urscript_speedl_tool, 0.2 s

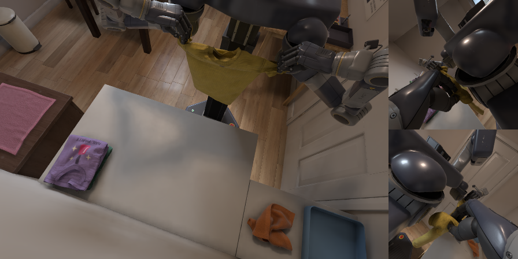R -11 425 537, 42 91 1, 91 -42 3, 0, tips 16 41 123, 21 57 125, 4 56 125, -12 52 122, -28 54 109. L 328 425 427, -33 91 26, 72 42 -56, 0, tips 16 -42 122, 21 -56 125, 4 -57 124, -13 -53 122, -28 -54 109. Base. Camera 1615, 7 91 41, 100 -7 0

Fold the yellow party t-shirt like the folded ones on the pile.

speedl(in_tool([0.001, -0.061, 0.138, 0.11, 0.00, 0.00]), a=5) # right
rq_move(255) # right
set_thumb([0.000, 0.000, 0.000]) # right
set_index([0.000, 0.000, 0.000]) # right
set_middle([0.000, 0.000, 0.000]) # right
set_ring([0.000, 0.000, 0.000]) # right
set_little([0.000, 0.000, 0.000]) # right
speedl(in_tool([0.002, 0.061, 0.138, -0.08, 0.00, 0.00]), a=5) # left
rq_move(255) # left
set_thumb([0.000, 0.000, 0.000]) # left
set_index([0.000, 0.000, 0.000]) # left
set_middle([0.000, 0.000, 0.000]) # left
set_ring([0.000, 0.000, 0.000]) # left
set_little([0.000, 0.000, 0.000]) # left
set_base([0.000, 0.000, 0.00])
